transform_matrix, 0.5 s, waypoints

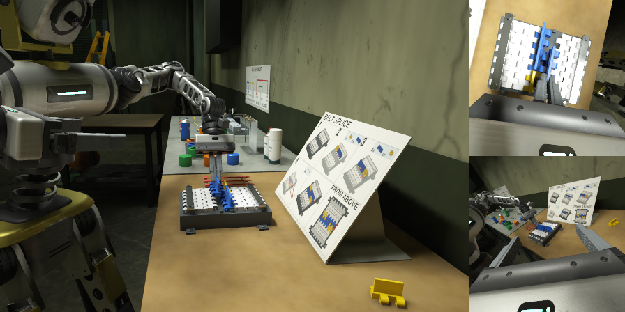R 304 -155 1127, 29 95 -16, 95 -30 -8, 110. L 313 280 933, 23 -40 -89, -87 -50 0, 4. Base. Camera 668 -538 1217, -34 91 -24, 94 35 2
right matrix: 0.118 0.951 0.287 0.304 0.126 -0.301 0.945 -0.155 0.985 -0.076 -0.156 1.127; gripper: 0.110
left matrix: 0.443 -0.866 0.231 0.313 -0.768 -0.499 -0.401 0.280 0.463 0.000 -0.886 0.933; gripper: 0.004
base: 0.000 0.000 0.000

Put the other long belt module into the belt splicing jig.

right matrix: 0.118 0.951 0.287 0.304 0.126 -0.301 0.945 -0.155 0.985 -0.076 -0.155 1.127
left matrix: 0.443 -0.866 0.231 0.315 -0.768 -0.499 -0.401 0.280 0.463 0.000 -0.886 0.925; gripper: 0.000
